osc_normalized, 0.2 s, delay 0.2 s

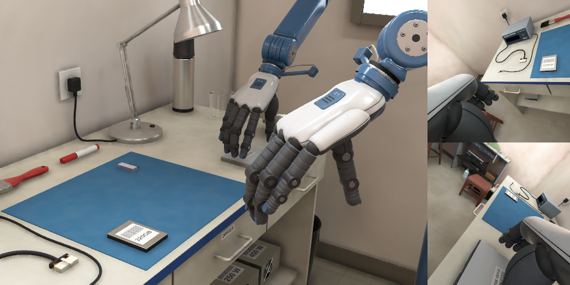R 374 -295 46, 3 2 -100, 75 66 4, 136, tips 21 -16 175, 30 149 177, 6 149 178, -18 150 173, -40 147 146. L 507 330 197, 0 0 -100, -100 0 0, 136, tips 21 15 175, 30 -148 177, 6 -149 178, -18 -150 173, -40 -147 146. Camera 830 1014 562, -23 -91 -35, -97 24 3

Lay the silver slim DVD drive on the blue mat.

[-0.005, -0.008, -0.027, 0.000, 0.000, 0.000, -1.00, 0.000, 0.000, 0.000, 0.000, 0.000, 0.000, 0.000, 0.000, 0.000, 0.000, 0.000, 0.000, 0.000, 0.000, 0.000, 0.000, 0.000, 0.000, 0.000, 0.000, 0.000, -1.00, 0.000, 0.000, 0.000, 0.000, 0.000, 0.000, 0.000, 0.000, 0.000, 0.000, 0.000, 0.000, 0.000, 0.000, 0.000]
